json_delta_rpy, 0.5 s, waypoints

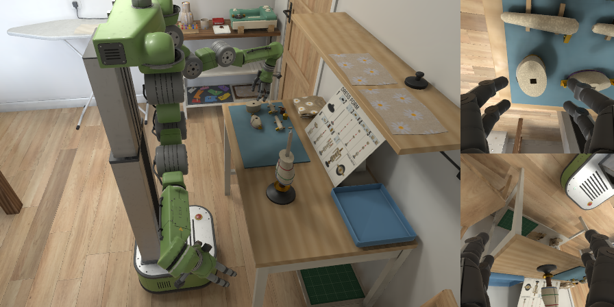R 178 -567 121, 36 37 -86, -64 76 6, 126, tips 18 -74 147, 18 74 147, -18 74 147, -18 -74 147. L 532 405 116, -27 -2 -96, 8 -100 -1, 80, tips 19 48 147, 18 -48 147, -18 -47 147, -18 47 147. Base. Camera 154 -1090 1049, 11 74 -67, 99 -14 1

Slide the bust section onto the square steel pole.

{"right": {"position": {"x": -0.4, "y": -0.6, "z": -0.3}, "index": {"index_x": 0.0, "index_y": -0.1, "index_z": 0.0}, "middle": {"middle_x": 0.0, "middle_y": -0.1, "middle_z": 0.0}, "ring": {"ring_x": 0.0, "ring_y": 0.1, "ring_z": 0.0}}, "left": {"position": {"x": 1.2, "y": 14.0, "z": -1.3}, "rotation": {"roll": -0.2, "pitch": -1.0, "yaw": 4.9}, "grip": 0.64, "thumb": {"thumb_x": 0.0, "thumb_y": -0.1, "thumb_z": 0.0}, "middle": {"middle_x": 0.0, "middle_y": -0.3, "middle_z": 0.0}, "ring": {"ring_x": 0.0, "ring_y": 0.4, "ring_z": 0.0}}, "base": {"forward": -0.1, "left": 0.1, "turn_left": 0.0}}
